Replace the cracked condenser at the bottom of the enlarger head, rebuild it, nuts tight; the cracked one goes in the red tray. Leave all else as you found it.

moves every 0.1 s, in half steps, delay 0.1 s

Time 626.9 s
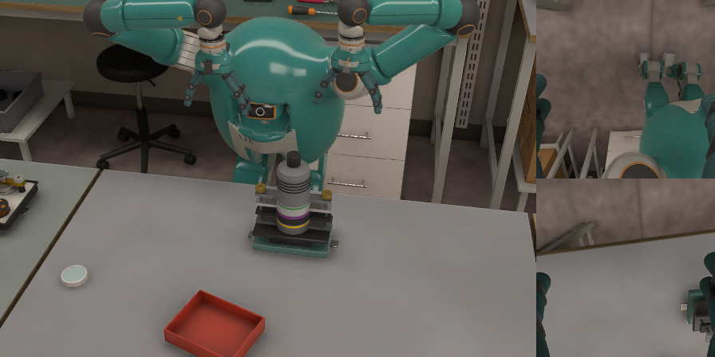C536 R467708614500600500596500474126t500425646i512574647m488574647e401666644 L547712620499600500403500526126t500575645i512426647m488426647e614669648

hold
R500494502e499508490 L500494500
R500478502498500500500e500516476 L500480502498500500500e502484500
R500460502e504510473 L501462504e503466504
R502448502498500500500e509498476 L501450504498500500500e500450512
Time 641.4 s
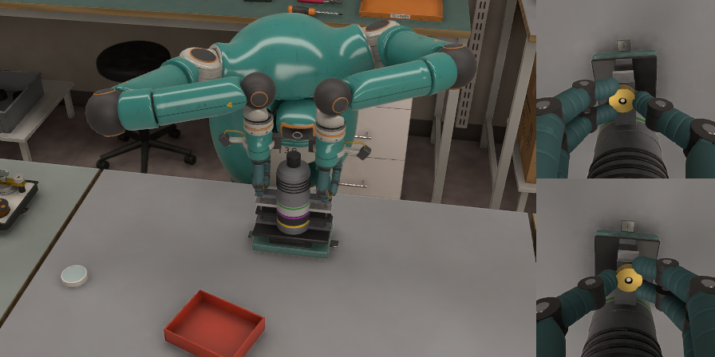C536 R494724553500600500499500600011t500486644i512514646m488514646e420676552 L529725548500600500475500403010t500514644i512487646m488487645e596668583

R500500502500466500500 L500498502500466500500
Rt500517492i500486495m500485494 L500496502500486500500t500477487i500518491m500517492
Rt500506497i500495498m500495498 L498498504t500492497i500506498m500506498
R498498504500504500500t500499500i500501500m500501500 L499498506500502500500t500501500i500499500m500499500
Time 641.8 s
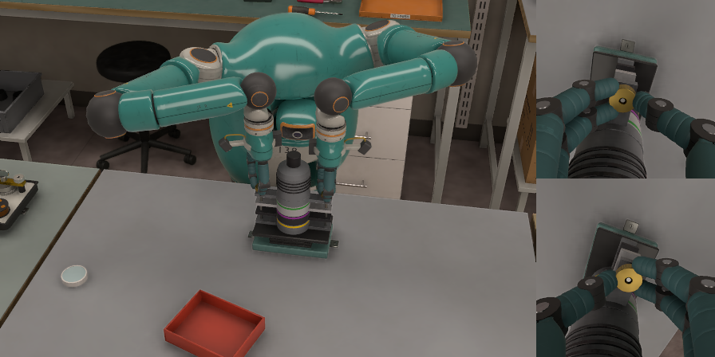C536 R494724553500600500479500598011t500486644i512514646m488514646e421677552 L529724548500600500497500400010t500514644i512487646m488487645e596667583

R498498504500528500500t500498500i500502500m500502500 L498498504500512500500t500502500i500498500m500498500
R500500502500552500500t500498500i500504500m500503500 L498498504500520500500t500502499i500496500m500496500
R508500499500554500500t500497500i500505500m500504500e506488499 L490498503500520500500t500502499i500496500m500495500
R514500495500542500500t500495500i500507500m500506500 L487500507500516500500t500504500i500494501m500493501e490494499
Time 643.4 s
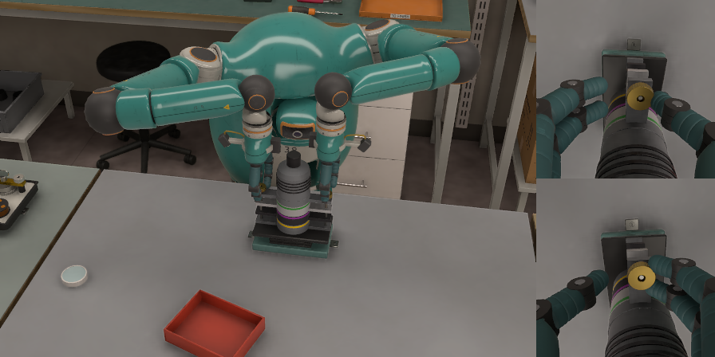C536 R492724550500600501519499598034t500477645i512526647m488529648e420676553 L530724552500600499481499402037t500531647i512477647m488477647e598666584

R495502545 L503502455t500493499
R534500535i500499500e536488482 L464500463t500498500
R546500499e548494475 L454500499
R539500466 L463500532
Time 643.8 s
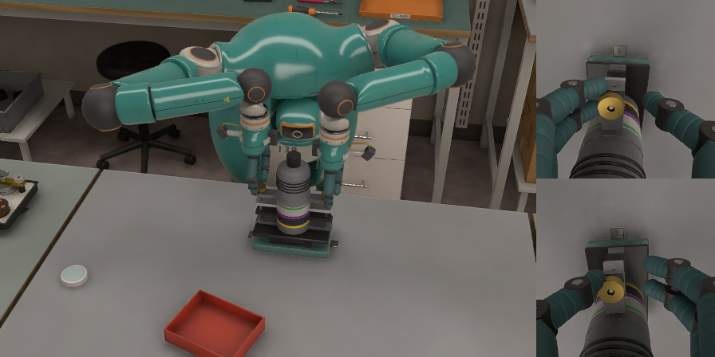C536 R493724557499600500519500598035t500471646i512523646m488523647e419674554 L529724545500600501481501402032t500523645i512477647m488471648e596668583

R506500457t500506499 L497498547m500505499
R466500465 L532500537m500501500
R452500499t500501500 L544500499
R459502532i500495499 L541502470
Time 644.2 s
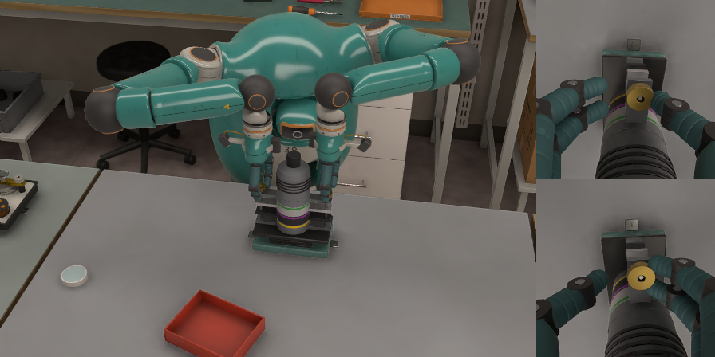C536 R492724550500600501519499598033t500477645i512526647m488529648e420675553 L530724552500600499481499402036t500531647i512477647m488477647e598667584

R496502543t500499500m500493498 L503502455t500493499
R534500535i500499500m500497499 L464500463t500498500
R540500500 L458500498
R531500471 L469500527t500501500m500507499
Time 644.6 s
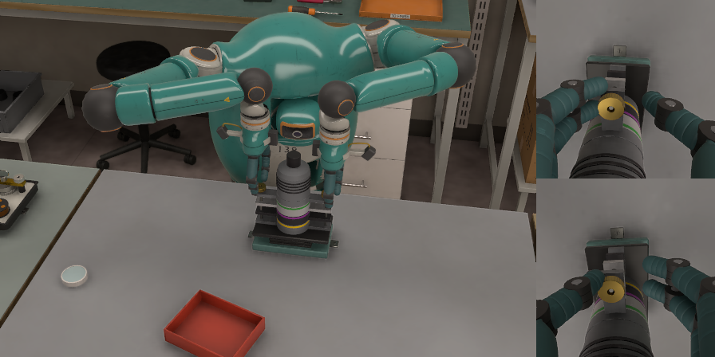C536 R493724557499600500519500598035t500471646i512522646m488522646e419675554 L529724545500600501481501402032t500523646i512477647m488471648e596668583

R517500474t500506499 L483500528m500506499
Lm500502499
Rt500501500
L500500500m500499500
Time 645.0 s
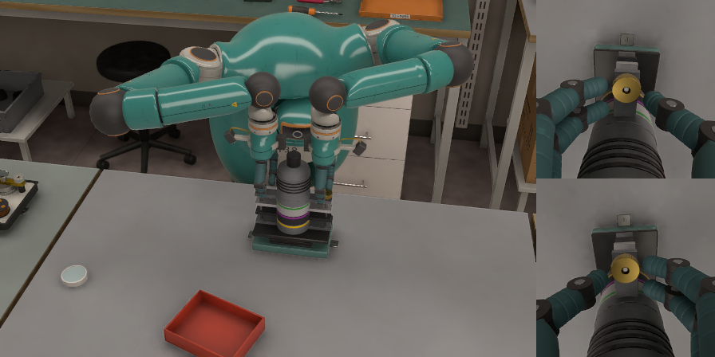C536 R496724553500600500519500598029t500477645i512522647m488522646e423676551 L526724549500600500481500402029t500524646i512477647m488478647e595667582

R500500496 L504500504
R486500483 L518500518
R469500473 L531500527
R460500500i500499500 L540502500
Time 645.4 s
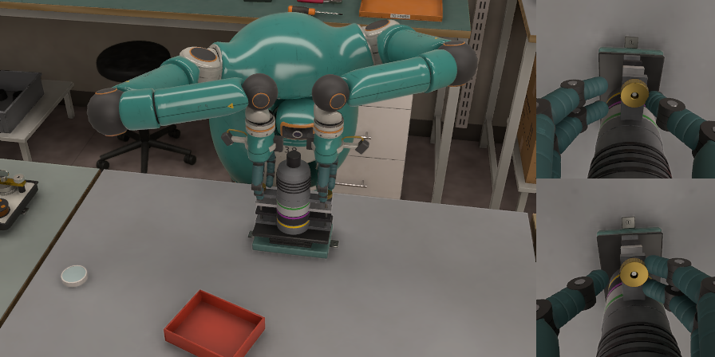C536 R494724551500600501519499598030t500477645i512525647m488523646e421676552 L529724551500600500481500402033t500528646i512477647m488477647e597667583

R463500532e466488524 L537504470t500493499
R497502545m500492499e498486504 L501502456t500493498
R534500535m500497500 L462500464t500498499e452496483
R546500499 L452500499
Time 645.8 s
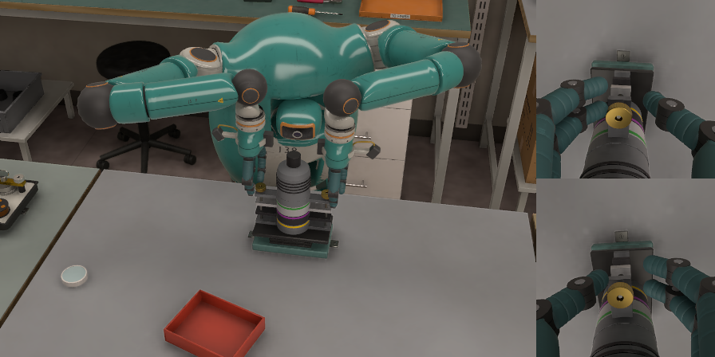C536 R491724557500600500519500598029t500476645i512523647m488522646e416674555 L532724546500600501481501402030t500523645i512477647m488474647e599669584

R541500466 L463498532m500506499
R506502457t500506499 L497500547m500505499
R466500465t500502500 L532498537
R452498501 L544500501m500501500
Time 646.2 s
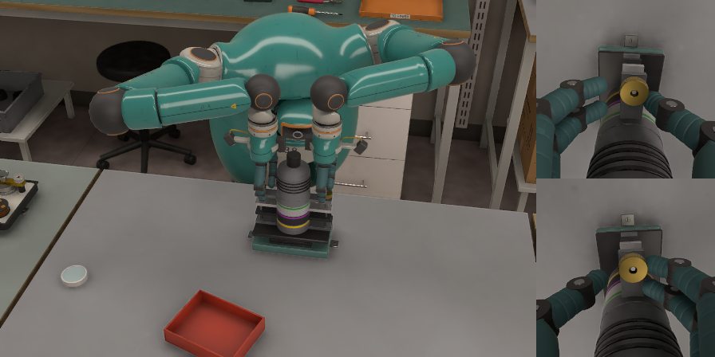C536 R495724551500600501519499598031t500476646i512527648m488522647e422675551 L528724552500600500481500402032t500526646i512477647m488477647e596667583

R459500532 L541502470
R496502543 L503502455t500493499
R534500535m500497499 L464500463t500498500
R546500499 L454500499
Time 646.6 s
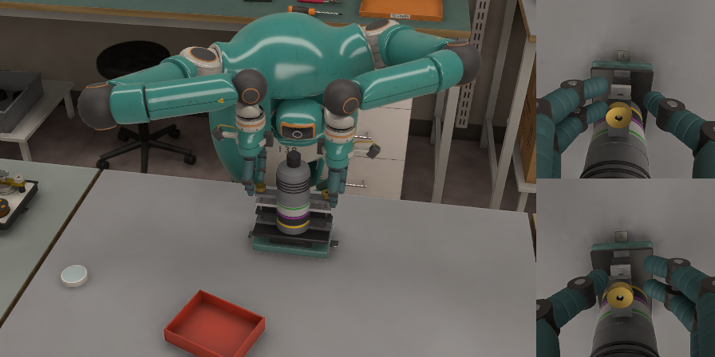C536 R491724557500600500519500598030t500476646i512523647m488523647e416675555 L532724546500600501481501402031t500524645i512477647m488475647e599668584

R539500466t500503499m500500499 L463500532
R506500457t500506498m500501500 L497500547
R466500465t500502499m500501500 L532498537
R452500501 L544500499
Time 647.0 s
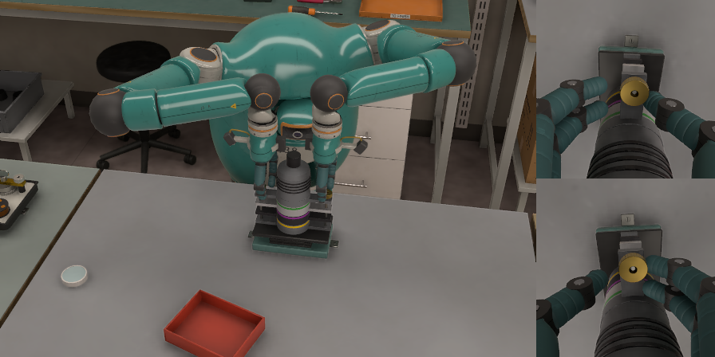C536 R495724551500600501519499598031t500476645i512527648m488522646e423676551 L528724552500600500481499402033t500527646i512477647m488477647e596667583

R459500532e459484528 L541504468
R494502543m500493499e495486507 L503502455t500493499
R534500535 L464498465t500498500
R546502501m500499500 L452500501
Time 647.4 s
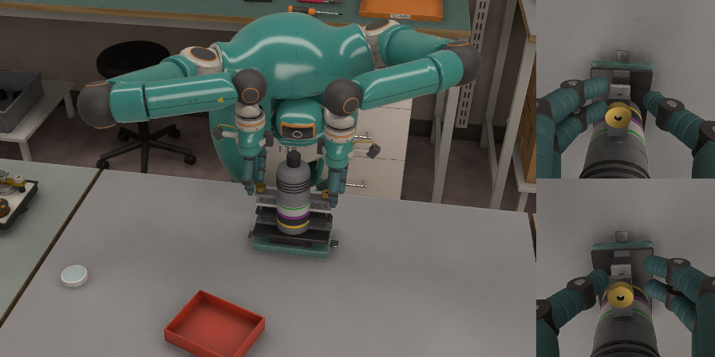C536 R491724557500600500519500598030t500476645i512523647m488523646e416674555 L532724546500600501481501402030t500523646i512477647m488474647e599668584

R539498466 L461498530t500501500
R506500457t500506499 L497500545m500504499
R468500465 L534500539
R452500499t500501500 L546500501
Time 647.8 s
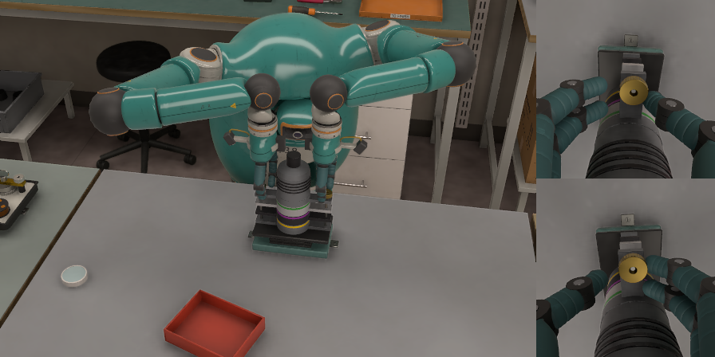C536 R495724551500600501519499598031t500476645i512526648m488522646e422675551 L528724552500600500481500402032t500526646i512477647m488477647e596667583

R459500532 L541502468t500493499
R495500545t500499500m500493499 L501502456t500492498
R534500535 L464500463t500497499
R546500499m500499500 L454500499t500500499
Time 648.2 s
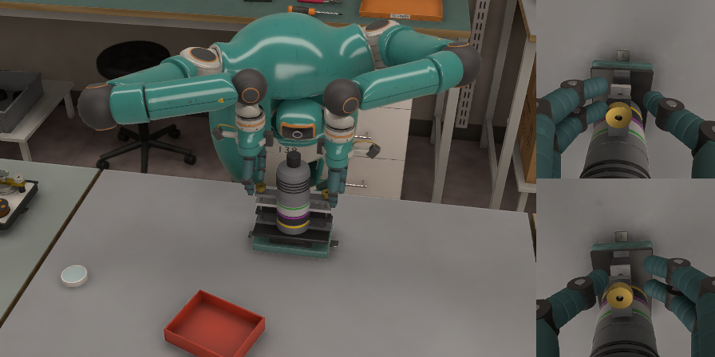C536 R491723557500600500519500598030t500476645i512523647m488523647e416675555 L532724546500600501481501402030t500523645i512477647m488474647e599668584

R539500466 L463500532t500501500
R506502457t500506499e500500500 L497500547
R466500465 L532498537m500501500
R452498499t500501500 L544498499
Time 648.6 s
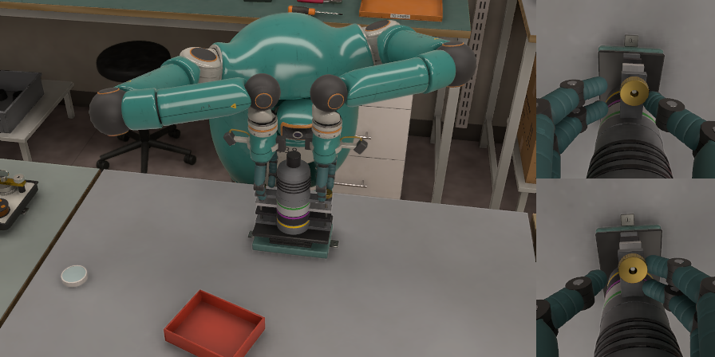C536 R495724551500600501519499598032t500476645i512526648m488522647e422676551 L528724552500600500481499402032t500527646i512477647m488477647e596667583

R459500532 L541504468t500493499
R496502543i500498499m500493498 L503502455t500493499
R534500535 L464500463t500498500
R546500499m500499500 L452500501
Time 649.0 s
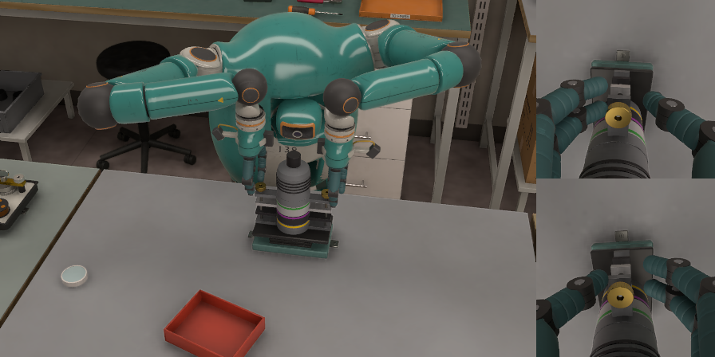C536 R491723557500600500519500598030t500476645i512523647m488523646e416674555 L532724546500600501481501402031t500523645i512477647m488474647e599668584

R539500466 L463500532
R504500457t500506499 L497500545m500505499
R466500465 L532500537m500502500e542488520
R452500501t500501500i500499500 L544500501
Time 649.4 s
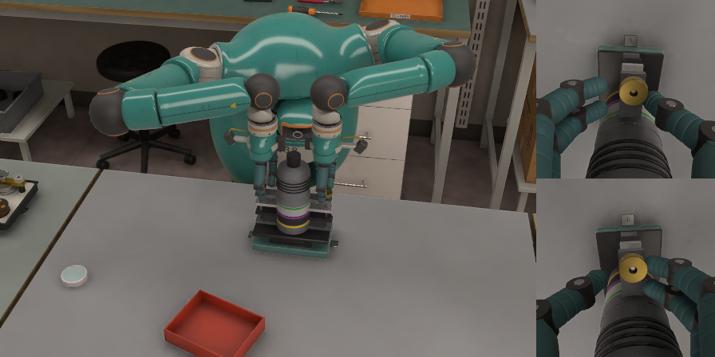C536 R495723551500600501519499598031t500476646i512526647m488523647e422676551 L528724551500600500481499402032t500526646i512477647m488477647e596667583

R459500532i500495499 L541502470
R494502543m500493499 L503502455t500493499
R534500535i500499500m500497499e534490482 L464498463t500498500m500499500
R540500502 L458500498
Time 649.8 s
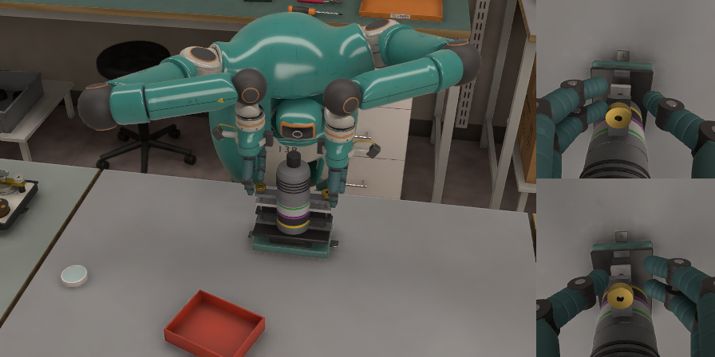C536 R491723557500600500519500598029t500477646i512523646m488523647e416675555 L532724546500600501481501402030t500523646i512477647m488474648e599668584

R533500470 L469500527t500501500m500506499
R519502474m500501500 L485500528m500506499
R505500489 L495498513m500502499
hold
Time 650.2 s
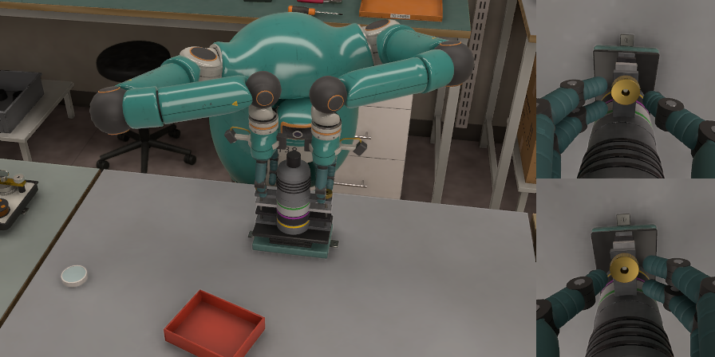C536 R496723553500600500519500598030t500476646i512523647m488522646e423675551 L527724549500600500481500402029t500524646i512477647m488477647e595667583

hold
hold
hold
R484500484 L516502516
R467500473 L531502529
